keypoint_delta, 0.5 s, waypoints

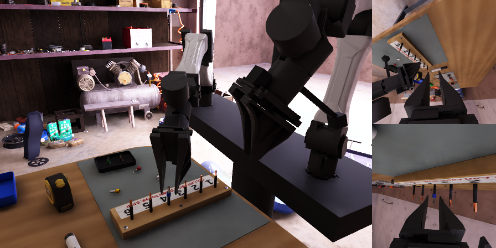R -30 328 463, -10 45 -89, 99 -1 -12, 26. L 118 216 408, -58 81 -11, 22 2 -97, 22. Camera 382, 0 38 93, 100 -1 0

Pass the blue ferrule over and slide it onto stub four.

R501480507501504502501504502 L500500500
